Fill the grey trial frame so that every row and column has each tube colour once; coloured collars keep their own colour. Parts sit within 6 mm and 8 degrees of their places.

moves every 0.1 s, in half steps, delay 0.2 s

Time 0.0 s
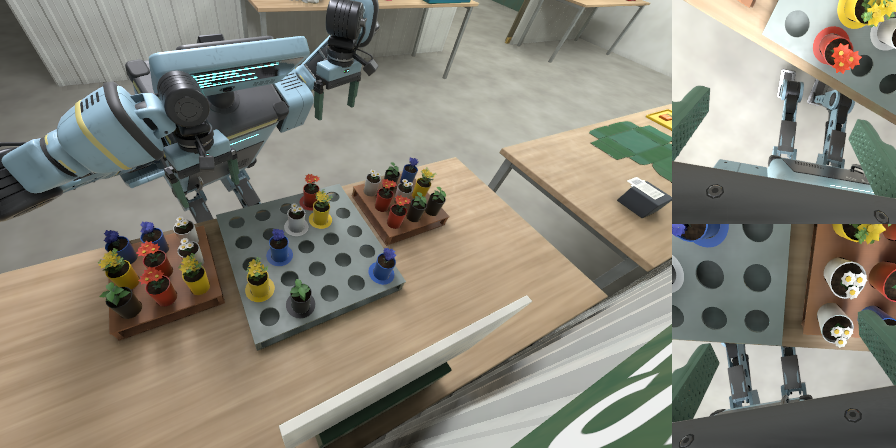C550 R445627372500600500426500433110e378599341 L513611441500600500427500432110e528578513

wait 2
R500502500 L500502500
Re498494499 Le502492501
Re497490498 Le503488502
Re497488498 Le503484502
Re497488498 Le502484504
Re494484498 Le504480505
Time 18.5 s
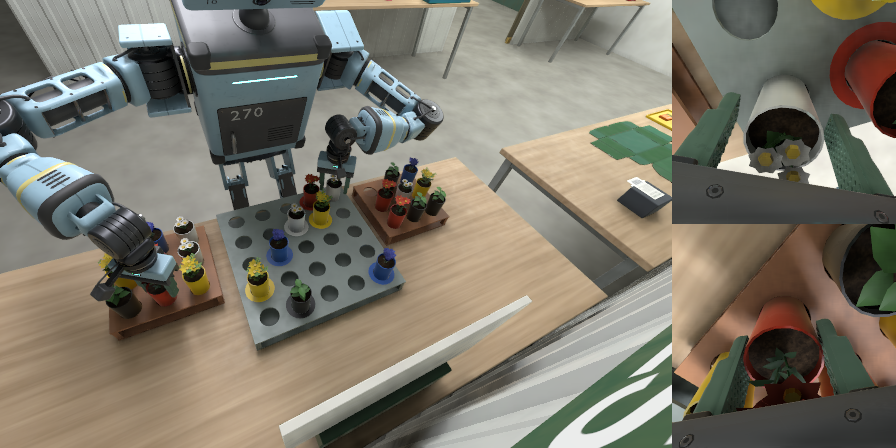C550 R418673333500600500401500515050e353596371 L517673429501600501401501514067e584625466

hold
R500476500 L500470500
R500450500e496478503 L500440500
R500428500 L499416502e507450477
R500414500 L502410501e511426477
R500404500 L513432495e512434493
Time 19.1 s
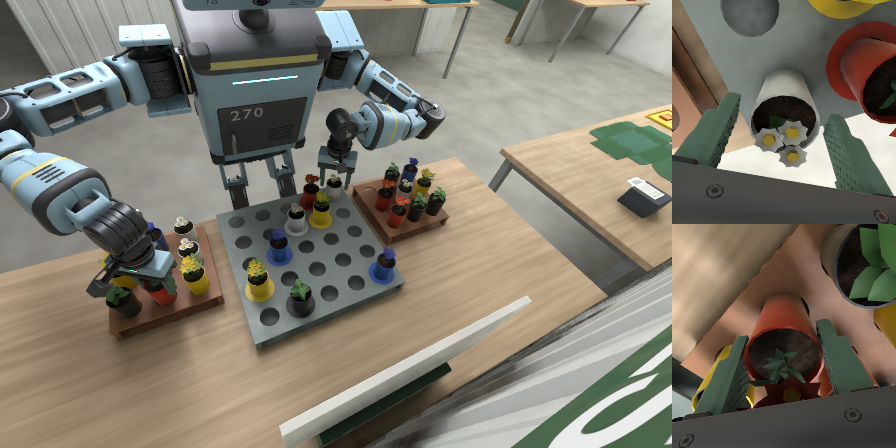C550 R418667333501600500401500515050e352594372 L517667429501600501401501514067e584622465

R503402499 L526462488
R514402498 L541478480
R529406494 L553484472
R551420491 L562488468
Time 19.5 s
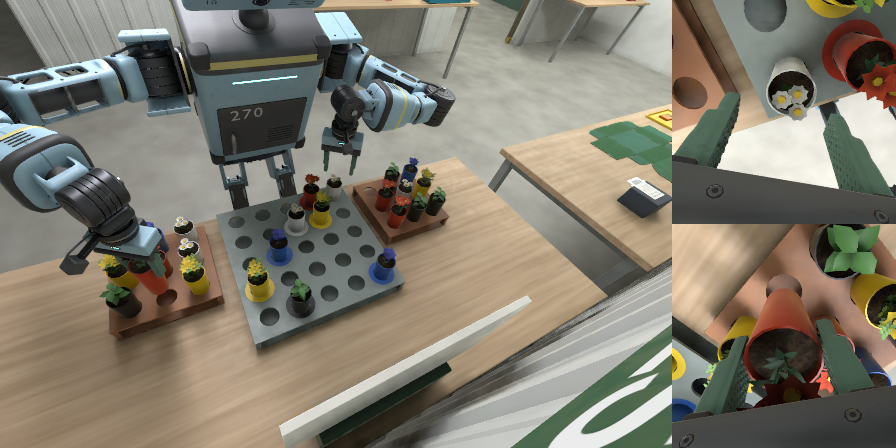C550 R417647333501600500401501515050e351588373 L520652428501600501401501514067e587610463

R571436487e563462471 L568492464
R585454486e577462469 L573496464
R594468485 L573498464
R596482484 L571500463
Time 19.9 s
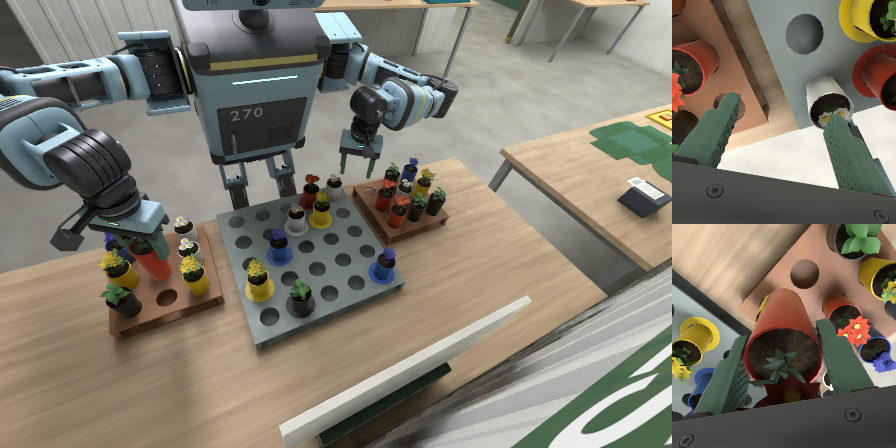C550 R428629331500600500401500515050e360581369 L533649421501600501401500514067e590607470

R597492483 L569502462
R597506483 L568506464
R596514484 L568510466
R594528485 L561514470
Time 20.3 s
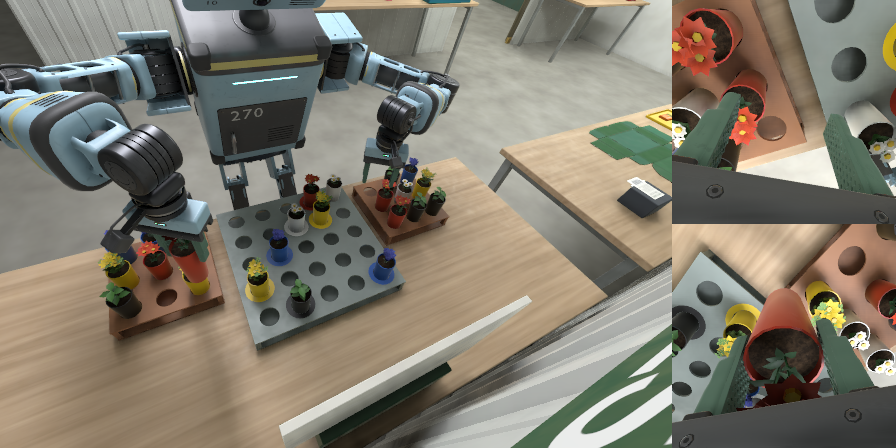C550 R449625328500600501401500515050e380576363 L549649413500600502401500514067e592606475

R585544486 L551518473497502501500
R571562487 L539524479
R555576491e559532497 L527524486e500500500
R539586492e543538499 L512516493
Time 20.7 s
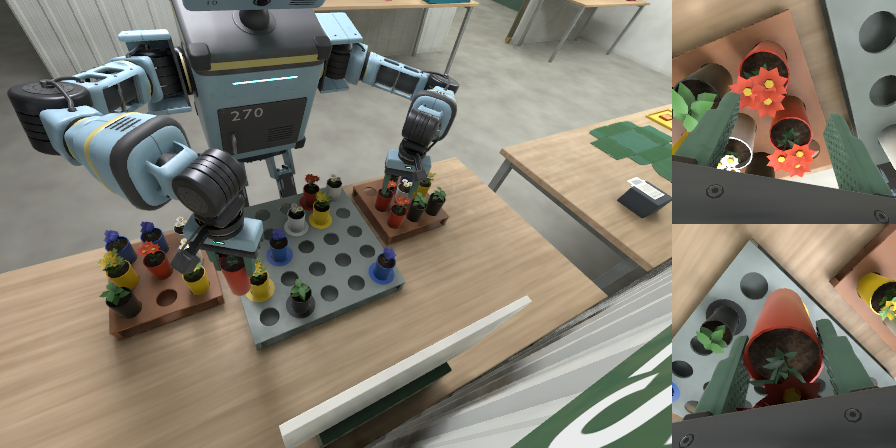C550 R470631325500600501401500515050e400579360 L563652406500600501401500515067e592607476

R525588494e530542499
R512580497 L500500500
R504564500
R502536501
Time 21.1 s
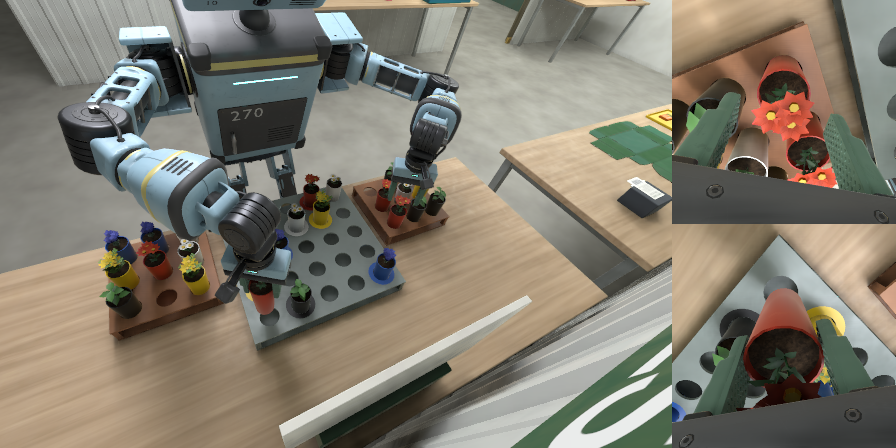C550 R480650323500600501401500515050e411588359 L567656404500600501401500515067e592607477

hold
hold
hold
R498512504 L500522500500498500496
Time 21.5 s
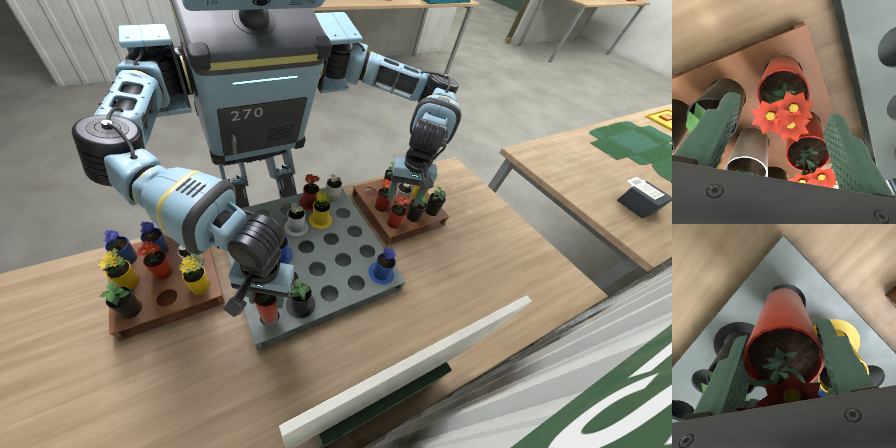C550 R481659323501600500401501515050e412593359 L567656404500600501401500515067e592607477

R499526506503500499500 L501546503
R500544504 L499562502503500499496
R500552500 L500566500
R500550500 L500558500500500500500
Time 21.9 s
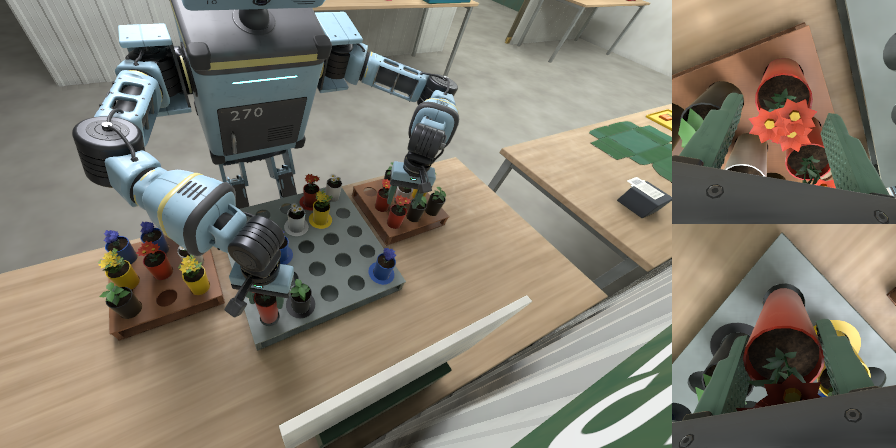C550 R480662324501600501401501515050e412594359 L567661405500600501401500514063e592609477

R500536500 L500540500
R499518502 L500520500
hold
hold
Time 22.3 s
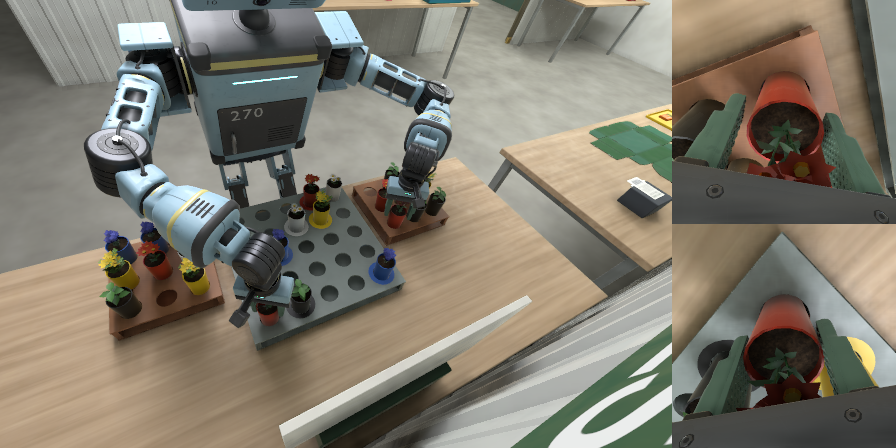C550 R481672324501600502401501515050e413600359 L567673405501600501401500514059e591614477

R498502499500500500517 L500500500500500500496
hold
L500498500500500500496
L500498500
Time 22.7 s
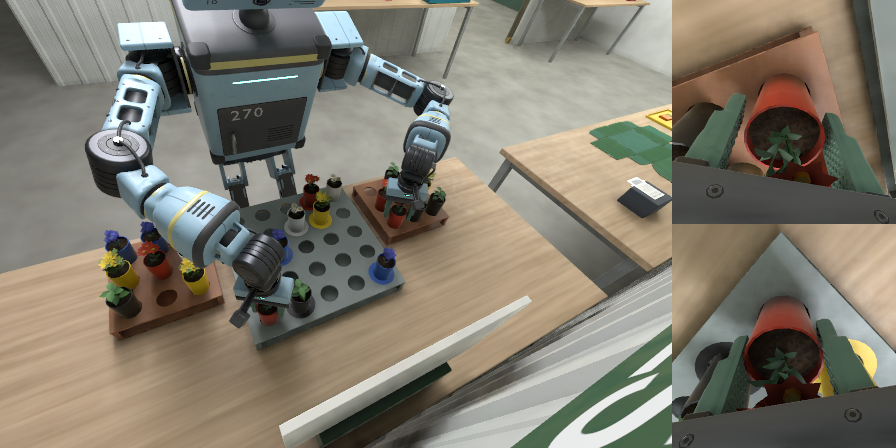C550 R481673324501600501401501515052e413600359 L567674405501600501401500514054e591614477

L500500500500500500496
hold
L500500500500500500496
hold
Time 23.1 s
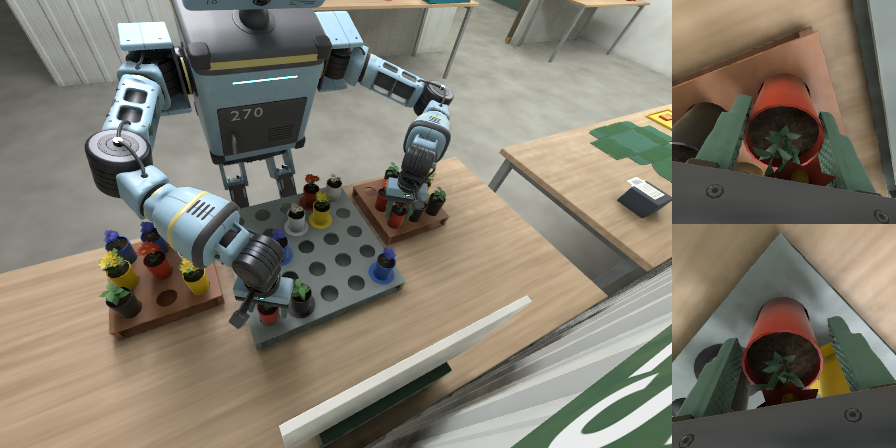C550 R480673324501600501401501515067e413600359 L567673405501600501401500514050e591614477

hold
R502470501 L500476500
R502438501 L500452500
R500412500 L500426500
R496410503 L497420501
R487430509 L481436493
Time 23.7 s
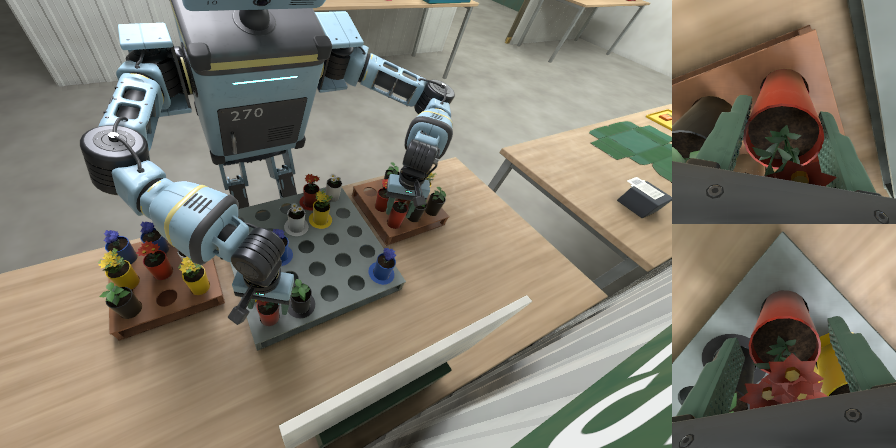C550 R481666324501600501401501515067e412597359 L567668404501600501401500514050e591613477

R473460518 L461462483e493486468
R453480528e441476498 L437480474e488492452
R437482538 L419486465e478498436
R428488547 L409490463e470504428
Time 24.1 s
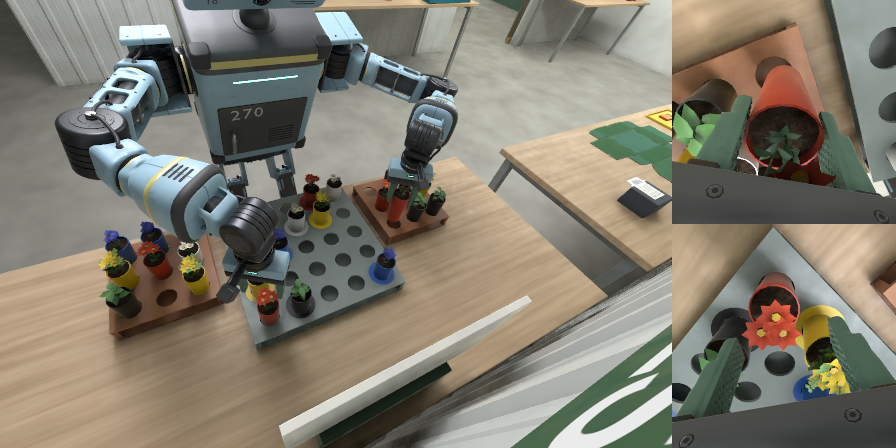C550 R478651326501600501401501515067e407589359 L562655403501600501401500514050e591608473

R425492550 L407492462e466504428
R425496550 L407498462e462504428
R425500548 L409498463
R425502548 L408500464
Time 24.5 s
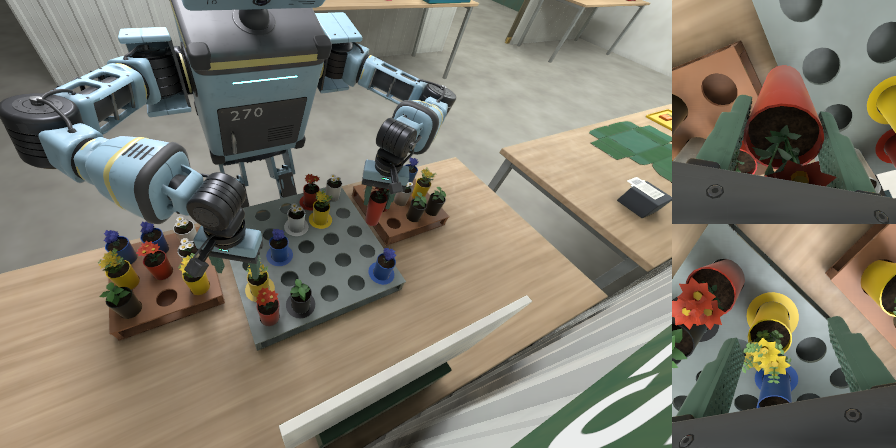C550 R462648336501600501401501515067e388585359 L543653395501600501401501514050e585608458

R425502548 L409500463
R426506551 L409502463
R427510549 L409504463499500502500
R433514546 L415510465
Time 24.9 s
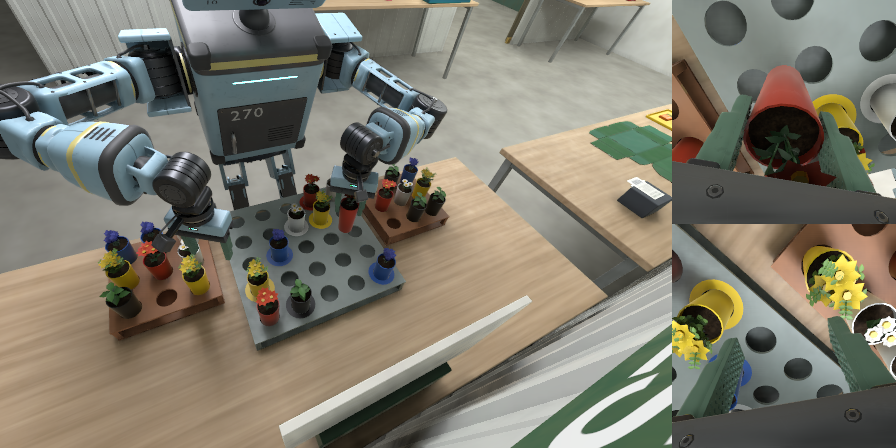C550 R446648346501600501401501515067e370585364 L523653387501600501401501514050e574610442

R441518540e442508532 L422518469e440502453
R455524529 L441524476
R470526521 L461526483
R486518511 L481520493
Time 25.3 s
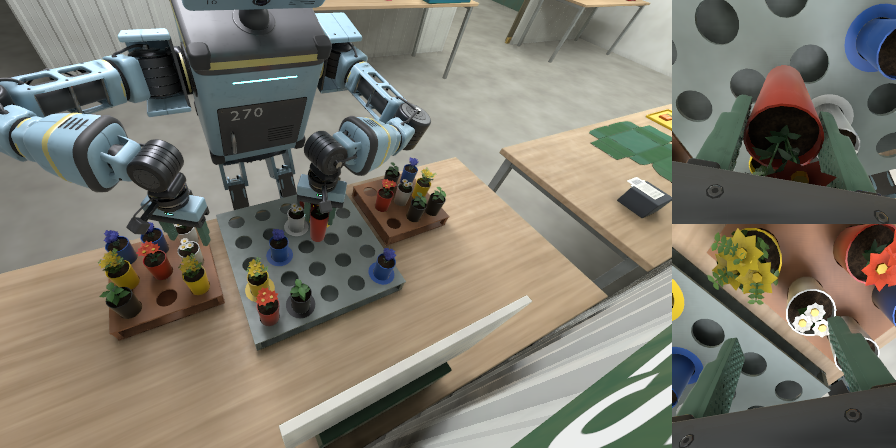C550 R431651356501600501401501515067e354588371 L504656379500600501401500514050e560611430

R496504503
hold
hold
R499522497499500502496 L500510500
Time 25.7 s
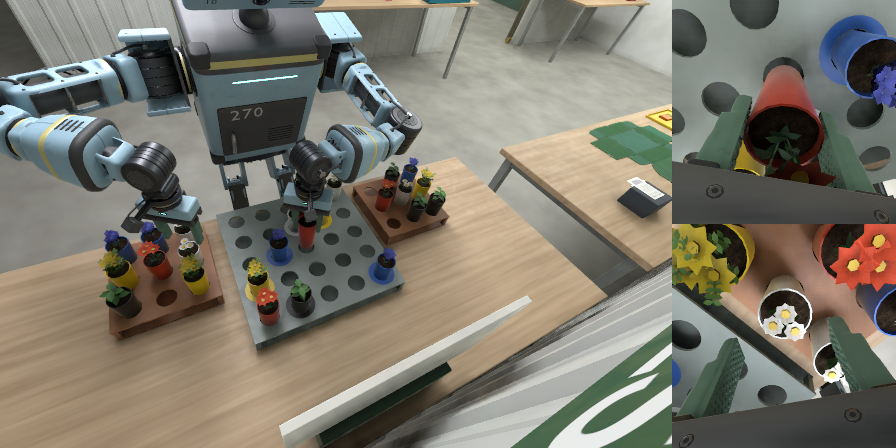C550 R427655359501600501401501515067e350589373 L499660377500600501401500514050e555613428

R499546497 L501526498503500499500
R499562497498500499495 L501542498
R501566498498500499500 L500550500
R500556500 L499548502
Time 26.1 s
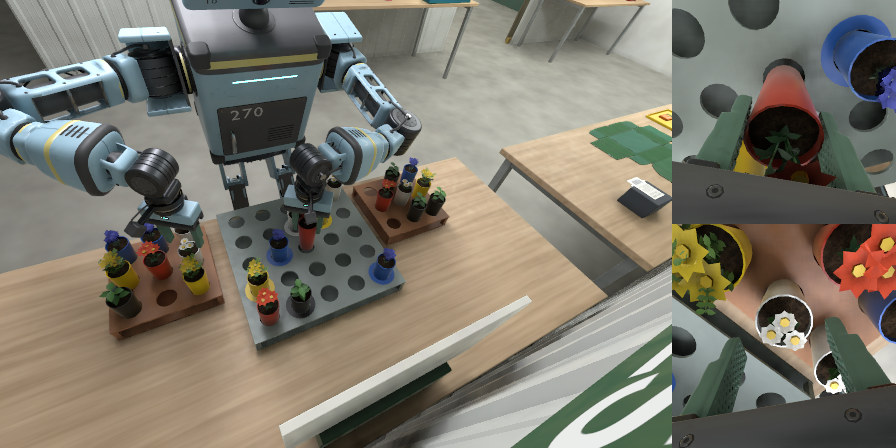C550 R426660359500600501401500515063e351591373 L499663377501600501401500514050e555614428

R500538500 L500534500
R500518500e504500497 L500518500
R500506500
hold
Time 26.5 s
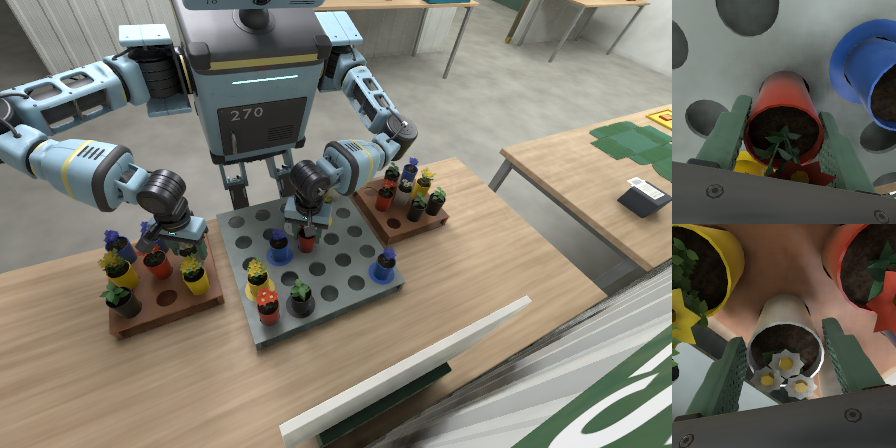C550 R427672359500600500401500515058e352596372 L499672376501600502401500514050e554619429

R500500500500500500496 L500498500500500500517
hold
R499500502500500500496
R499500502500500500496
